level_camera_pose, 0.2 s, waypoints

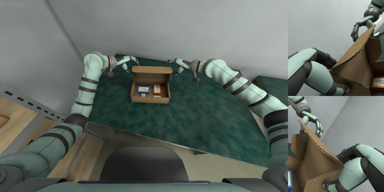R 142 375 419, -54 82 18, -57 -52 63, 39, tips 12 13 104, 18 66 105, 4 65 106. L -54 372 432, 55 83 9, -64 49 -59, 39, tips 12 -13 105, 18 -65 106, 3 -65 105. Base. Head 0 49. Camera 1346, 0 83 55, 100 0 0
R536594355446582518443448563039t500500500i500500500m500500500 L486593358555583509436549441039t500500500i500500500m500500500 B500500500 E500500

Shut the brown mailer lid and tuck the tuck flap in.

R535597351446579530442440555038t501501500i501499499m500500499 L486596354556580522436558449036t501497500i500500499
